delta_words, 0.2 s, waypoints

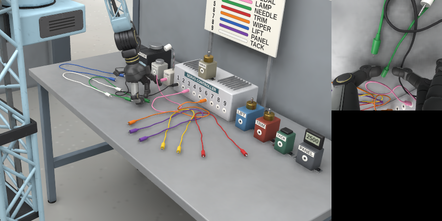R -54 858 1795, 29 96 -1, 32 -9 94, 24, tips 0 -24 158, 30 125 157, 0 23 160, -30 125 157. Camera 866, 2 45 89, 100 -4 0

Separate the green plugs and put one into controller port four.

R down 6 tipaway 0 open 1t500500500i500499501m500500500r500501499
